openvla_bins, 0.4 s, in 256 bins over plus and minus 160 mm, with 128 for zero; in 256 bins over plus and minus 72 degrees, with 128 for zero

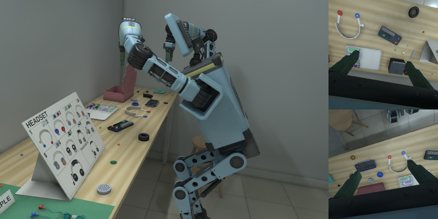R 31 -332 1741, -10 95 30, -23 27 -93, 110. L -217 -269 1462, -10 95 30, -23 27 -93, 110. Base. Camera 586, 10 -95 -30

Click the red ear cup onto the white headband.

128 128 128 128 128 128 255 128 128 128 128 128 128 255 180 77 132
